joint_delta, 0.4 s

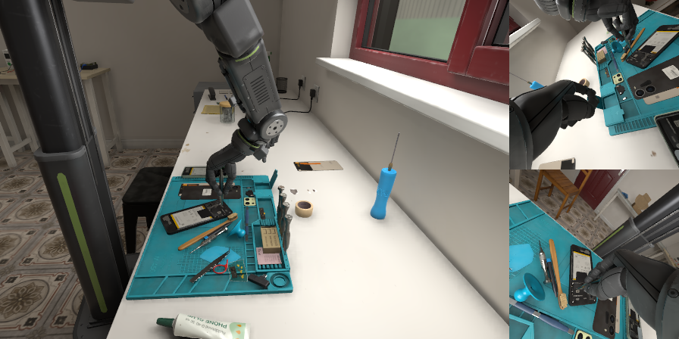R joints 52 51 -110 83 -78 61 41, 276 -291 833, 1 3 -100, -95 31 0, 1, tips 14 32 105, 20 44 105, 4 47 105, -8 35 51, -18 34 46. L joints 59 -2 -120 53 113 -18 -44, 421 -119 842, -6 0 -100, -13 99 1, 0, tips 28 -65 79, 24 -89 104, 5 -33 54, -8 -32 49, -18 -31 46. Torso joints 923. Base. Camera 189 -866 1180, 24 86 -45, 96 -26 2

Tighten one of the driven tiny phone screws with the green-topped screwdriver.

R564410390552297598366499t499504499i499499499m501496498r500500500l501500499 L498499501497500499498500t500500500i500497498m500500500r500500500l500500500 B500500500
